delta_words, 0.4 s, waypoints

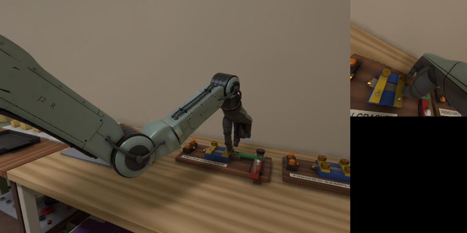R 218 292 738, 0 100 0, 67 0 74, 16, tips 20 32 149, 20 82 150, 8 53 89, -13 49 80. Base. Camera 362, 0 24 97, 100 0 0

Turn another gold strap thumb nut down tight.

R left 19 away 32 tipaway 0 close 1t499500500i500498500m500499499r500500500 B500500499
